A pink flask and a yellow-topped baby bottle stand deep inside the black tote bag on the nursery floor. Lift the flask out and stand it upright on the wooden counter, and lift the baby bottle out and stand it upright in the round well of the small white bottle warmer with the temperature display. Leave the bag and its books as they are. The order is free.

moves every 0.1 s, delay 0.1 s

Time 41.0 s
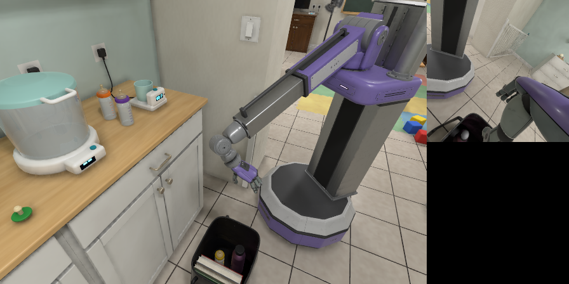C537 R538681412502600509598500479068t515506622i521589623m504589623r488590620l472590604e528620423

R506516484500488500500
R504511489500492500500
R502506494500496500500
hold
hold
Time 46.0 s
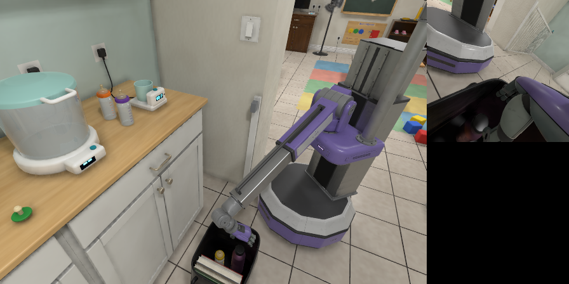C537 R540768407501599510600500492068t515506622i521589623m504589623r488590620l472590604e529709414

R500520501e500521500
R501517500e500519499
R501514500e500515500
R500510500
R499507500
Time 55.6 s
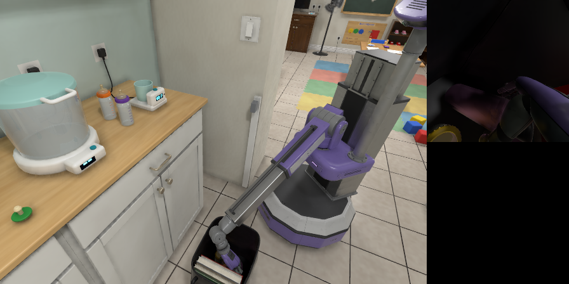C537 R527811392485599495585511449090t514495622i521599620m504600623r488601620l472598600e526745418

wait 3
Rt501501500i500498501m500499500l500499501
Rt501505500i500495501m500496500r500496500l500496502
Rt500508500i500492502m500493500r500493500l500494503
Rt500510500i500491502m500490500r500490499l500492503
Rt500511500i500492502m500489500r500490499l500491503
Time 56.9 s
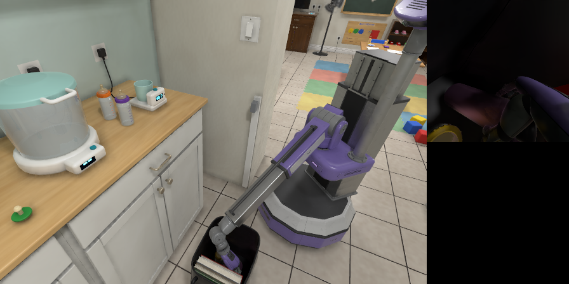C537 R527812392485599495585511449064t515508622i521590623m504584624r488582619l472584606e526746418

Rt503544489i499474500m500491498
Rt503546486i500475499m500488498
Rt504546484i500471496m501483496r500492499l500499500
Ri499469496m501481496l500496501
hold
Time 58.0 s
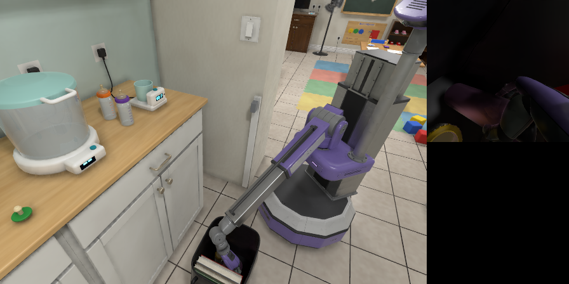C537 R527811392484599495585511449059t516511623i520586623m504583623r488580619l472579607e527745417

R501500499
hold
hold
hold
R500491500
R500482501
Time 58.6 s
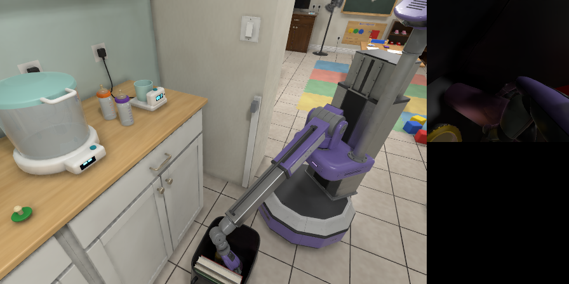C537 R527811392484599495585511449059t516511623i520586623m504583623r488580619l472579607e527745417

R501473501499501500500t501546483i500471497m501483497
R502468502498502500500
R503464503498503501500i499478497m502481496r501491499
R503463505497503502500
R504462505497503502500
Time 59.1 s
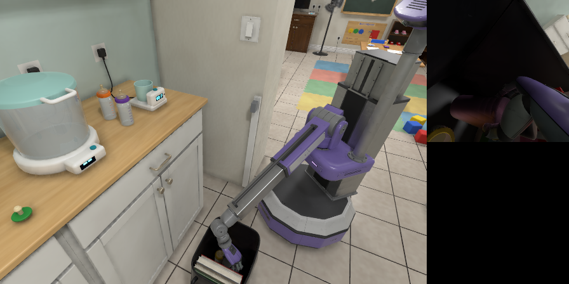C537 R528795393483598493583511445056t517512623i522581623m503584624r487581619l472579607e530730421

R504461505497504502500
R505460505497504502500
R505459505496504502500
R504458505496505502500t499544483r501491499
R503456506496505503500
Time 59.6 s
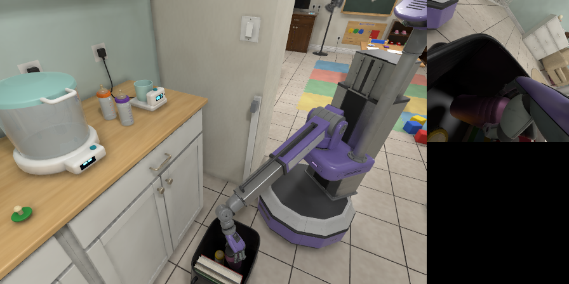C537 R530774395478597488578510438056t517512623i522581623m503584624r487581619l472579607e536712428

R503454506496505503500
R503453505497506503500
R502450504497506503500l501498500
R501448504497506503500
R498447503498506502500
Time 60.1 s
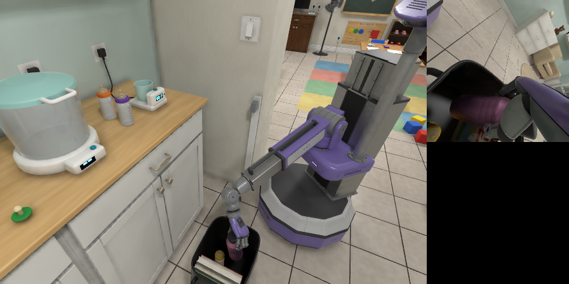C537 R531752397472595485572510431056t516512623i522581623m503584624r487581619l472578607e542695434

R495446501498506502500l499502500
R489444498499506501500
R485444496501507500500
R480446494502506500500l500498500
R476448493502506499500
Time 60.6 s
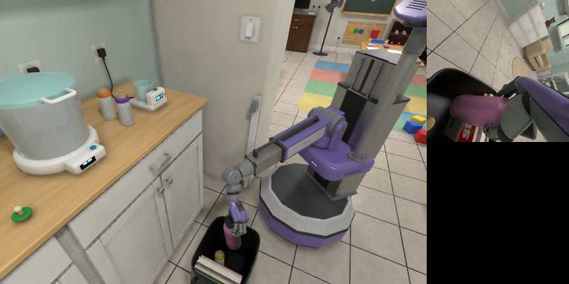C537 R524721396469594489562512423056t516512623i522581623m503584624r487581619l472579607e541667434

R474448494501506499500
R474448497501506500500l501502500
R478447501499506502500
R481446505498506504500
R484445509497506505500t499544482l500498500
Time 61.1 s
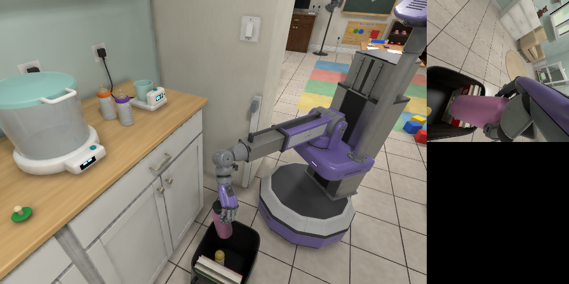C537 R512694395466594493553512416056t516512623i522581623m503584624r487581619l473579607e532644433

R485445511497506506500
R487444512497507506500
R488445512497507506500t500544483l500502500
R487446513498507506500
R485446514498507505500
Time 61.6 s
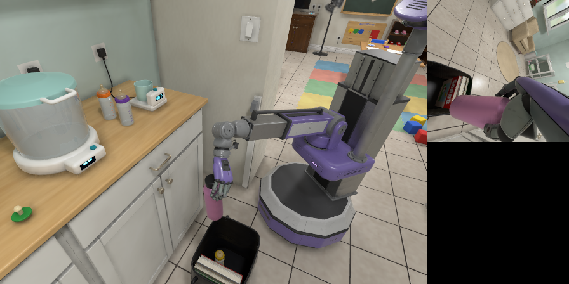C537 R504665401456590493541513410056t515512623i522581623m503584624r487581619l472579607e533621440

R485445513499508504500l500498500
R484446513499509504500
R483446514499509505500
R483446515499509505500l500501500
R483446515499510505500
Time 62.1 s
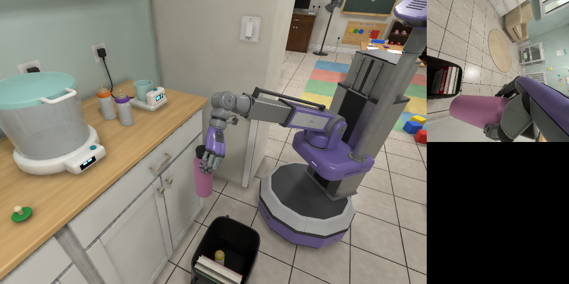C537 R495637408449586499525514404056t515512623i522581623m503584624r487581619l472578607e531598445

R483447515499510506500
R483448517500509507500
R482448519500509507500l500499500
R482449520499509506500
R481449521499508506500
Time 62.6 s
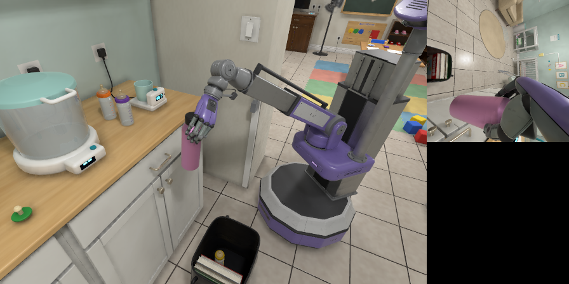C537 R485610417442581507507514401056t515512623i522581623m503584624r487581619l472578607e529576449

R480451524500507505500
R479453526500507505500
R477456528500506505500
R475459531500506505500
R472466535501506505500
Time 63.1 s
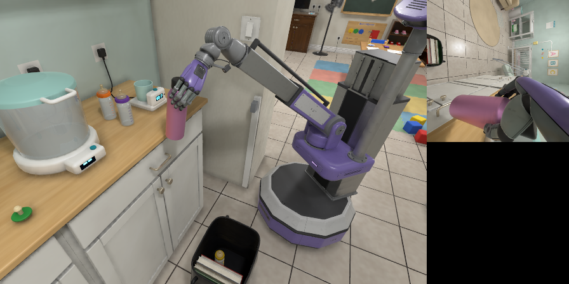C537 R474589429437576514496514401056t515512623i522581623m503584624r487581619l472578607e524560456

R469474540501506505500
R468486543501505505500
R468497544502505505500
R470508541502504505500
R472516537502503505500
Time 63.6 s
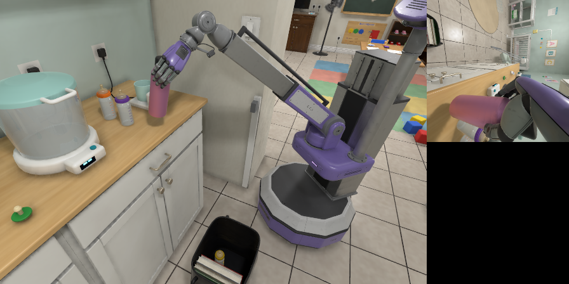C537 R455582452433571522484516402056t515512623i522581623m504584624r487581619l472578607e510554473

R479521529501502504500
R487521520501502503500
R495519510
R499514504
R501507501
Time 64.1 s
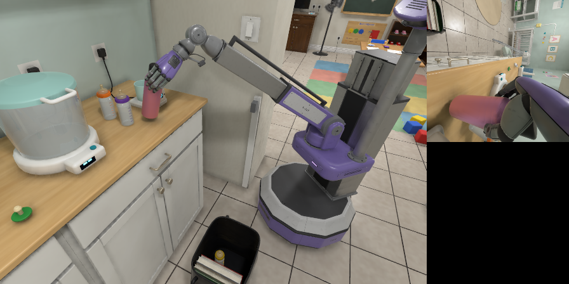C537 R448592461431568525481516403056t515512623i522581623m504584624r487581619l472578607e506564480

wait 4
R501498501
hold
hold
R502498500499500499500
R503497500498500497500
R504497500498501495500
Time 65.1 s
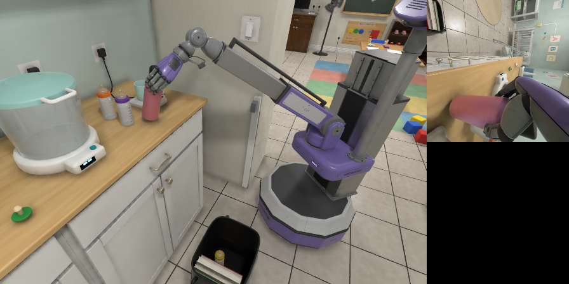C537 R448593461431568525481516403056t515512623i522581623m504584624r487581619l472578607e506565480

R504497500498501494500
R504497500497501494500
R504498500496501493500
R504498499496501493500
R503497499497501493500
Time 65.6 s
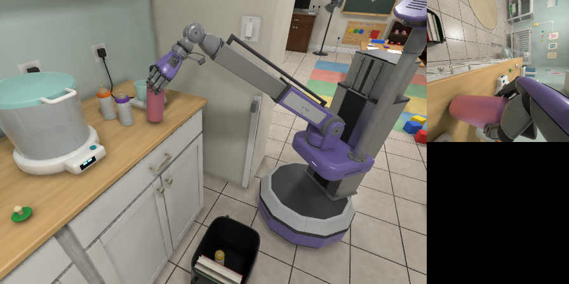C537 R450593461439576522481513403056t515512623i522581623m504584624r487581619l472578607e504562481

R503497500497501494500
R503497500497501494500
R504498500497501495500
R504499500498500496500t501544482i498477497m502480495l499500500
hold
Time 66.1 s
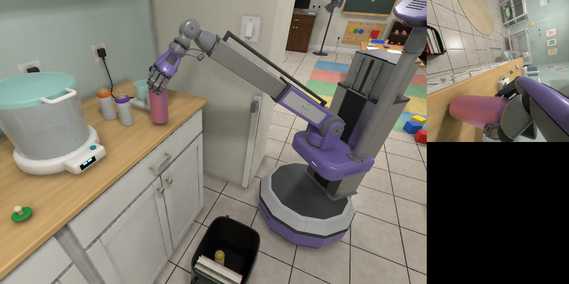C537 R452593460450584518481510402056t515512623i522581623m504584624r487581619l472578607e500559482

hold
hold
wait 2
R501500501t500544482l501500500
R500502501
R500503500
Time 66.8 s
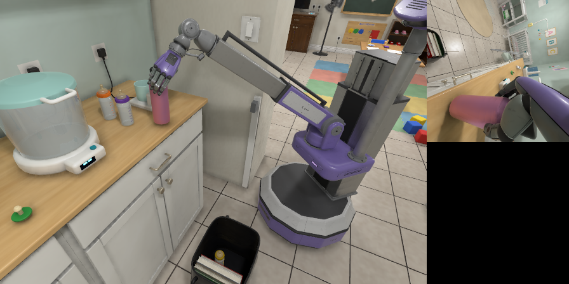C537 R452594460451585518481510402056t515512623i521581623m504585624r487582619l471578607e500559482

R501504500
R501504501
R501504501
R501498501
hold
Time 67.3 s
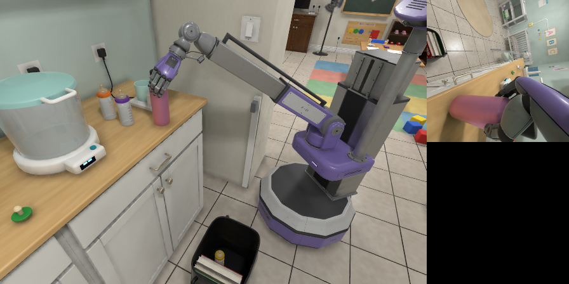C537 R452596460450585518481509402056t514512623i521581623m504585624r487582619l472579607e500561482

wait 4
R501499501t500537489i498482498m501484497r501492500l501498500
Rt500513498i499494500m501495499r500497500l500499500
Rt500499500i500501500m500501500r500501500l500501500
hold
Ri500501500m500501500r500501500l500502500
Rt500501500i500501500m500501500r500501500l500502500
